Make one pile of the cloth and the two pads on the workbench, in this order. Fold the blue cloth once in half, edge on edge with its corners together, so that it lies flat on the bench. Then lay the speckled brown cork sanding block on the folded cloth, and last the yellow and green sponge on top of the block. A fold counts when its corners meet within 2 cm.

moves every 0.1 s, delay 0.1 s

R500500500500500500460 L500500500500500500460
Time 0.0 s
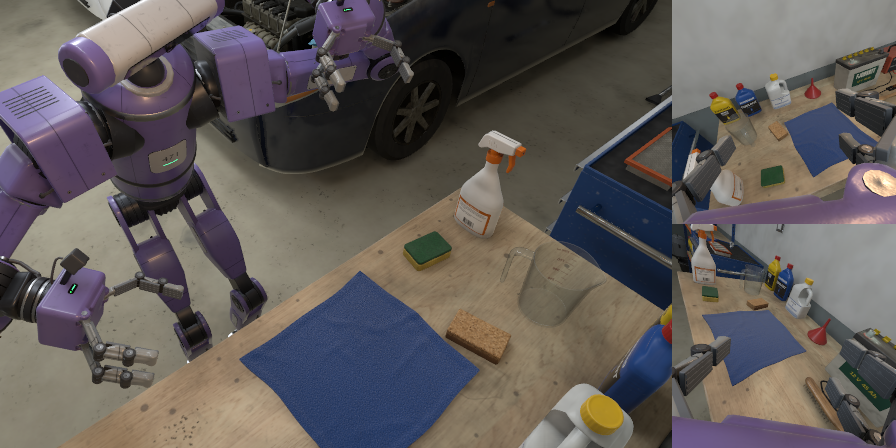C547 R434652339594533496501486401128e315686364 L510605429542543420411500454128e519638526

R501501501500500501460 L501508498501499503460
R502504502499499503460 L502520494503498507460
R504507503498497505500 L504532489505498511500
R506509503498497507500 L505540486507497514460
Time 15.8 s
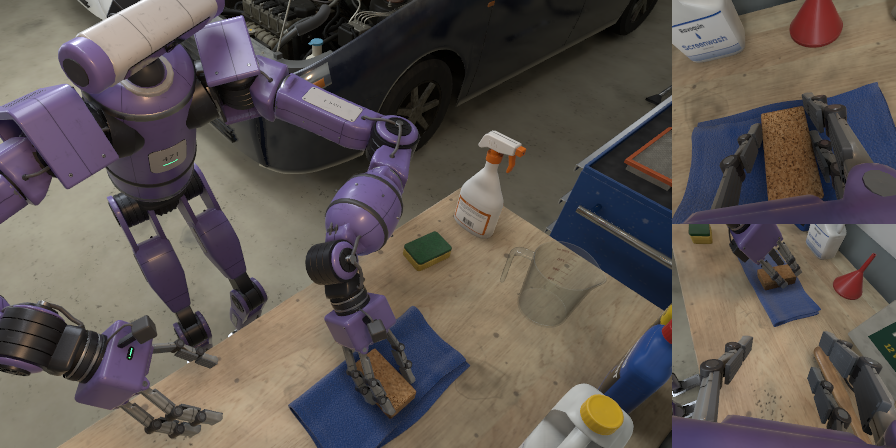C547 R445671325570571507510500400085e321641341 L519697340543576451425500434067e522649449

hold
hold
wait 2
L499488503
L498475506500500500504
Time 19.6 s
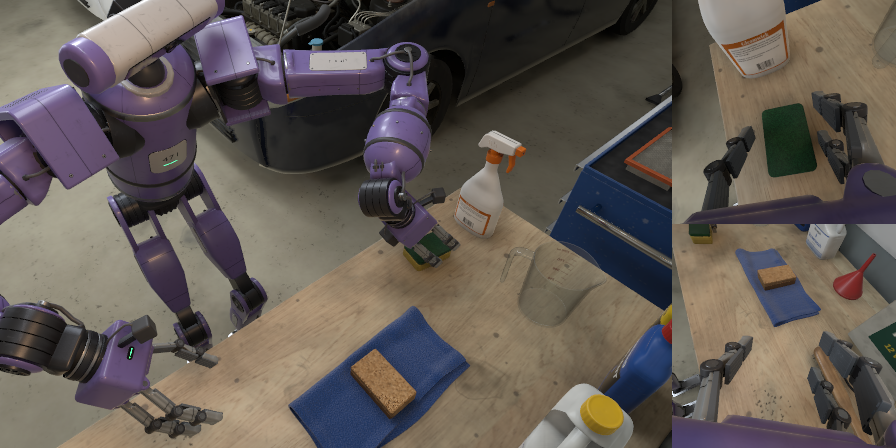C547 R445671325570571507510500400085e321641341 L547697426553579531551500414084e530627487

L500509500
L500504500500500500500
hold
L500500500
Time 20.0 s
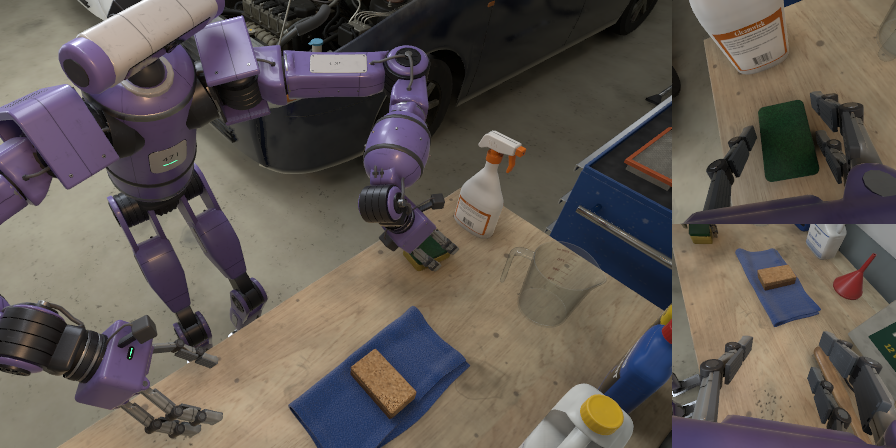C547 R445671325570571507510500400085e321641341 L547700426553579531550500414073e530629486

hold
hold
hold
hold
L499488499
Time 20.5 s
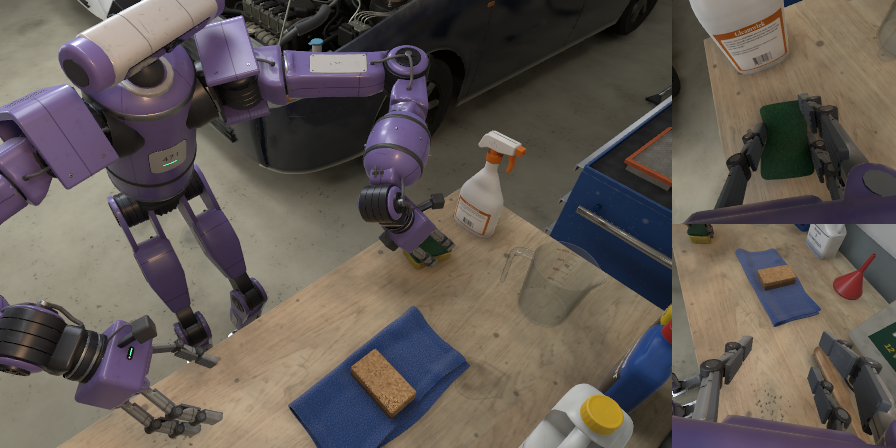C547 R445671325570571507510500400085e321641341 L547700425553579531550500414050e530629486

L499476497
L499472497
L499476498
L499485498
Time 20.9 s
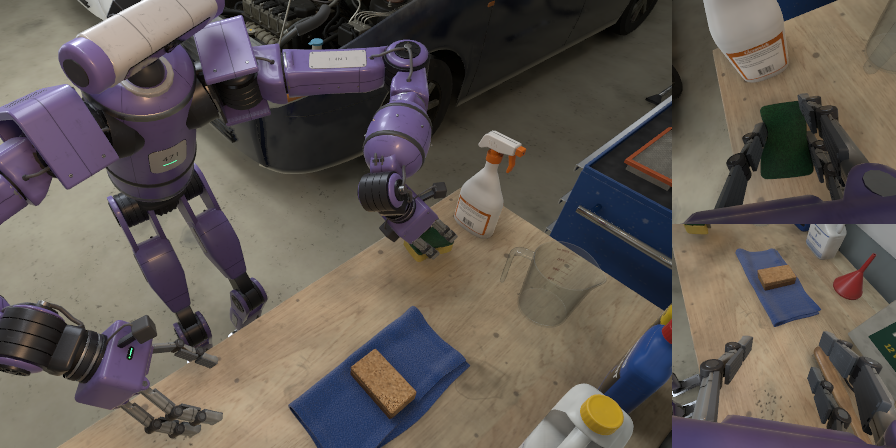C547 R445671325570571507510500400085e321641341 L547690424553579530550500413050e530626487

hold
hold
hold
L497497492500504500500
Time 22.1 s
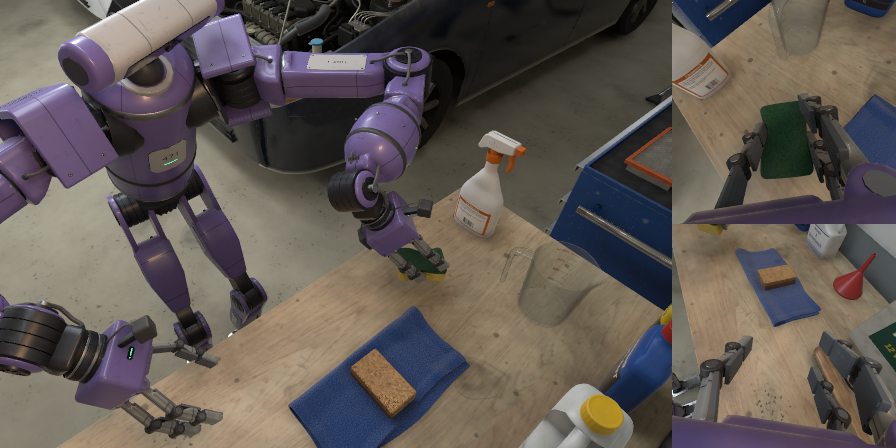C547 R445671325570571507510500400085e321641341 L537682397561579504505500400050e530624473

L485497465500518500500
L485499464500518500500
L486499464499518500500e497500485
L486500464499518500500e497498486
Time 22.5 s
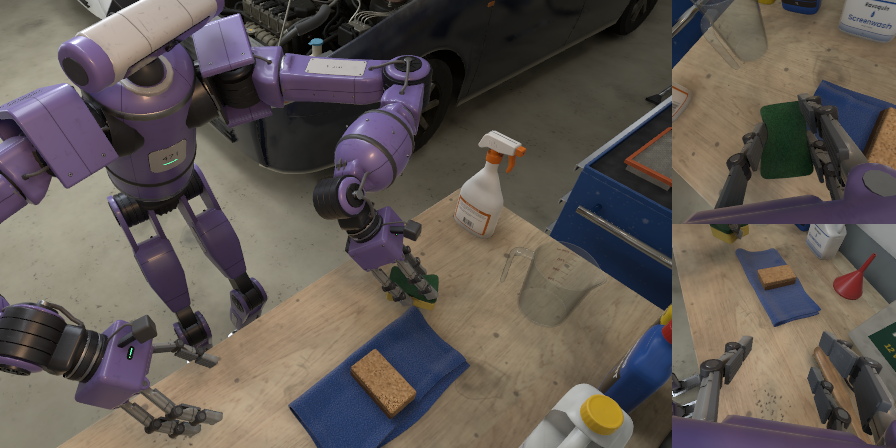C547 R445671325570571507510500400085e321641341 L531681381560579487478500402050e529624466

L485500465500518500500
L485499464500518500500
L485501464499518500500
L485501464499518500500
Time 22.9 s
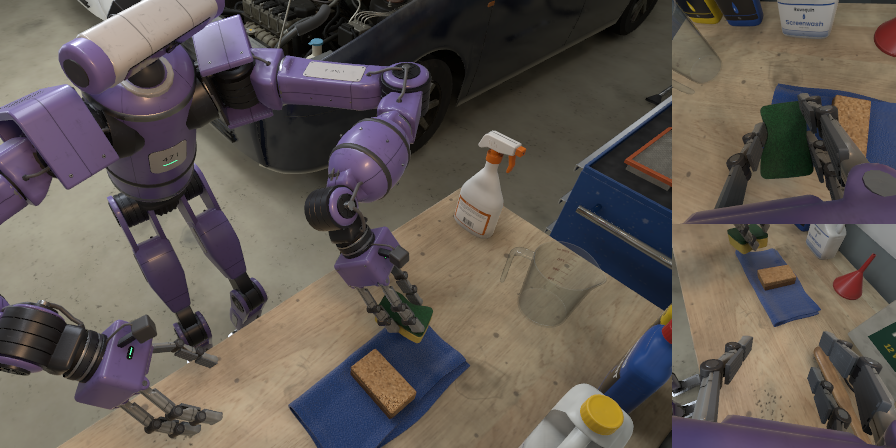C547 R445671325570571507510500400085e321641341 L526681366555579473455501411050e527624460

L485501465499518501500
L484501463499518501500
L484503463500517500500
L487509471500514500500
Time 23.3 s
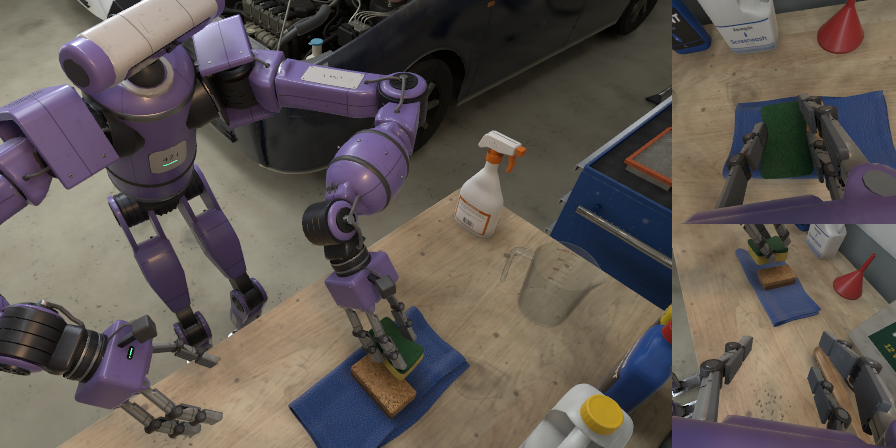C547 R445671325570571507510500400085e321641341 L519682348544579458431501428050e525627451

L492515482499511500500
L497517492499506500500
L500516499499502500532
L500510501
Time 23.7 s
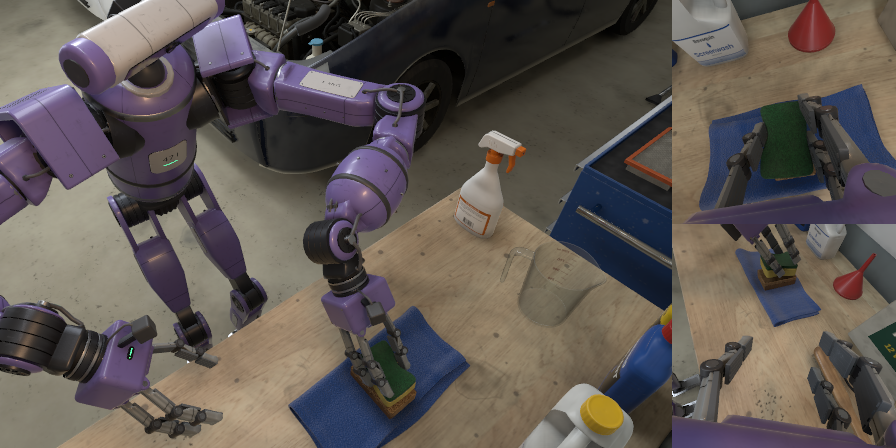C547 R445671325570571507510500400085e321642341 L517688343540579454424501435050e524630449

L500504500
hold
hold
R500500500
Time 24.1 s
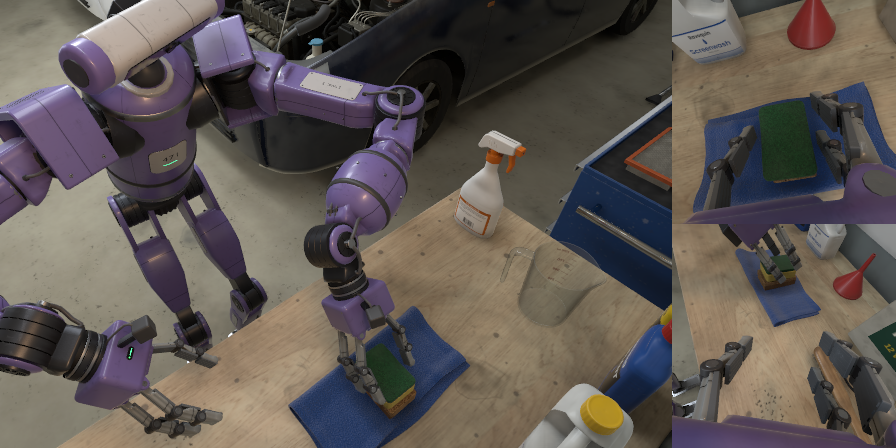C547 R445671325570571507510500400085e321641341 L517690343540579453424500436082e524631449

hold
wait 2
L498489504
L495477509e502484506
L490467516
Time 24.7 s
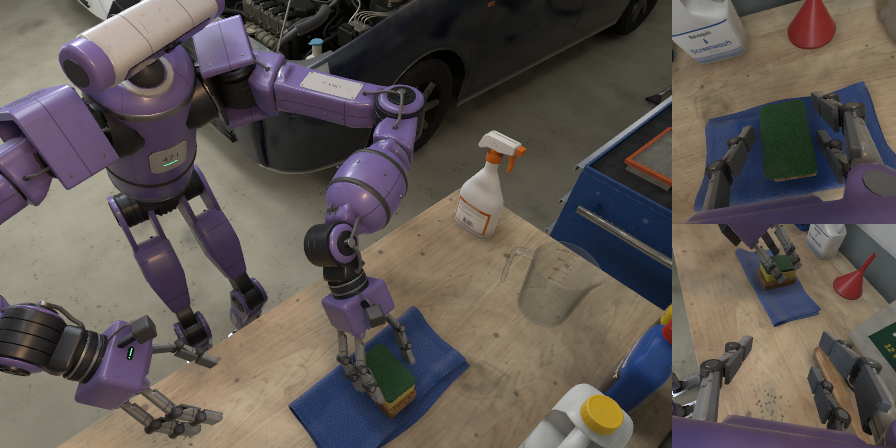C547 R445671325570571507510500400085e321642341 L517688343540579453424500436082e524630450

L486465523
L484467529
L484469532
L484472533
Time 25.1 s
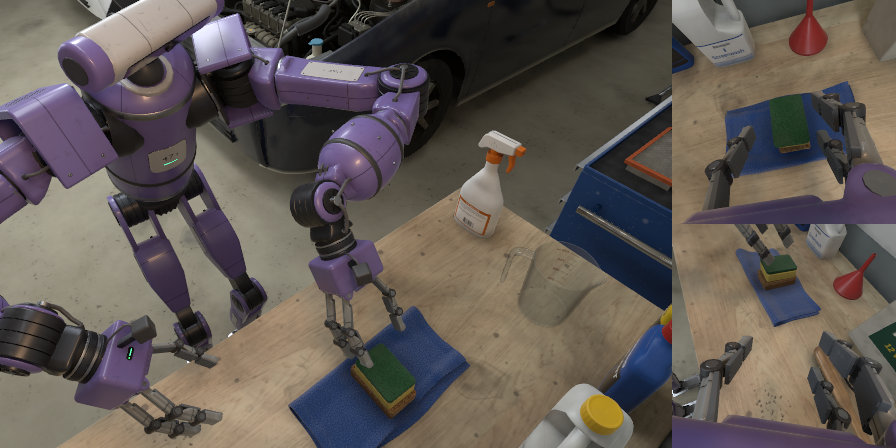C547 R445671325570571507510500400085e321641341 L510672355540578452423500436082e527620459

L484473532
L486479526
L490485518
L495493509
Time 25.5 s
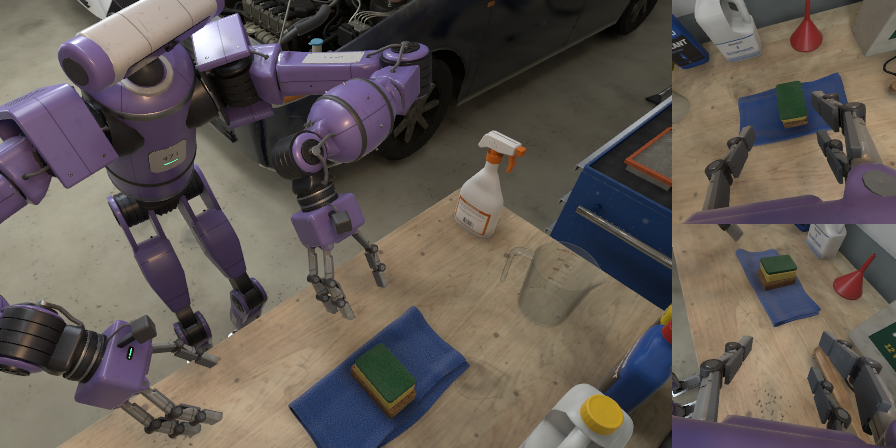C547 R445671325570571507510500400085e321641341 L503662366540578452423500436082e527615464

hold
L500500500
hold
hold
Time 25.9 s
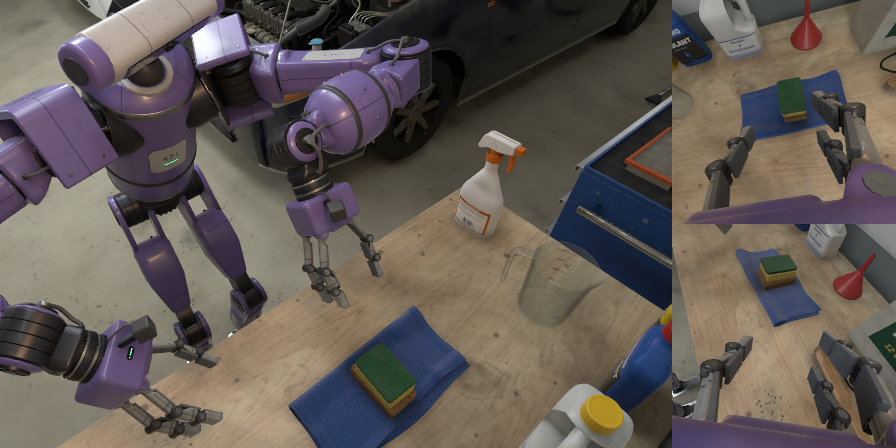C547 R445671325570571507510500400085e321641341 L502660368540579453424500436082e527614465

hold
hold
hold
hold
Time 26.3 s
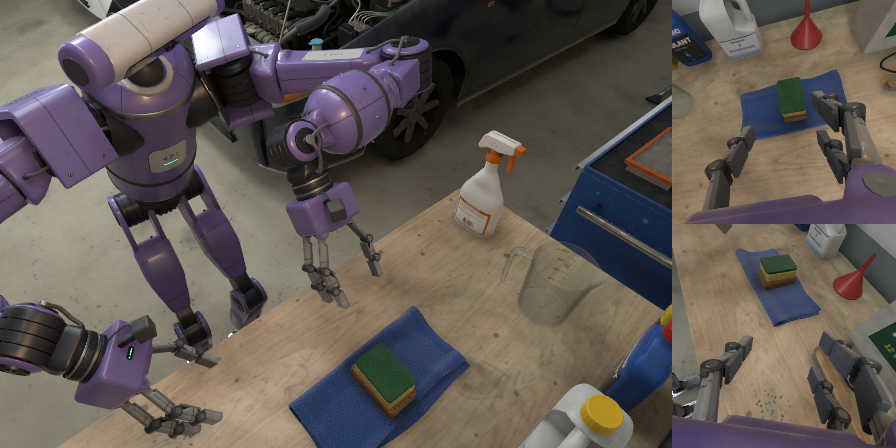C547 R445671325570571507510500400085e321641341 L502660368540579453424500436082e527614465

hold
hold
hold
hold
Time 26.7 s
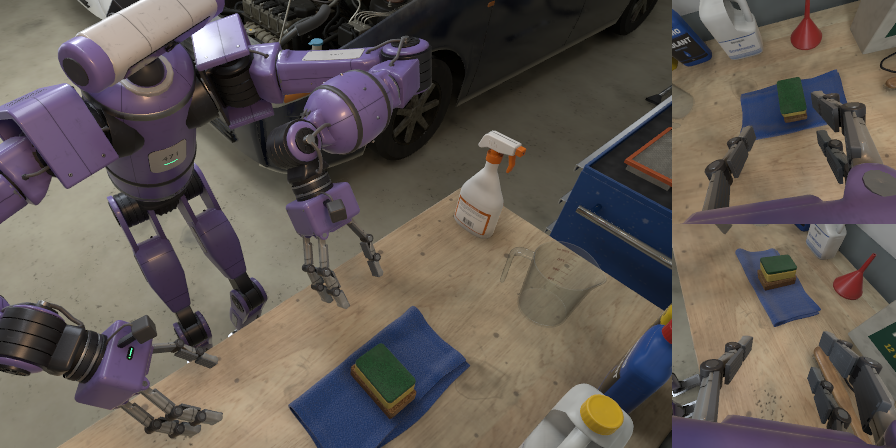C547 R445671325570571507510500400085e321641341 L502660368540579453424500436082e527614465

done
